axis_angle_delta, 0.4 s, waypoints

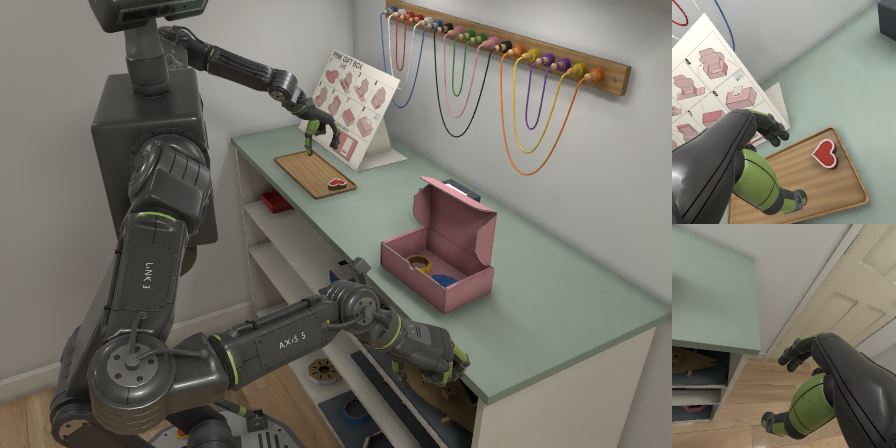R 393 -398 925, 14 15 -98, 97 -20 10, 62, tips 15 8 124, 24 85 126, 7 85 126, -10 41 66, -21 39 60. L 411 479 946, 1 -1 -100, -92 -39 0, 65, tips 15 -7 124, 24 -87 125, 7 -87 125, -10 -40 66, -22 -39 60. Base. Camera 106 -1045 1614, 19 84 -51, 97 -23 -2

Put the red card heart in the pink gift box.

right position: 0.1 0.0 0.0; rotation: 0.44 0.90 -0.04 0.2; gripper: 6.2; thumb: 0.0 0.0 0.0; index: 0.0 0.0 0.0; middle: 0.0 0.0 0.0; little: 0.0 0.0 0.0
left position: 2.8 -1.8 -8.6; rotation: 0.01 0.01 1.00 19.9; thumb: 0.0 0.0 0.0; index: 0.0 0.0 0.0; middle: 0.0 0.0 0.0; ring: 0.0 0.0 0.0; little: 0.0 0.0 0.0
base: 0.0 0.0 0.0
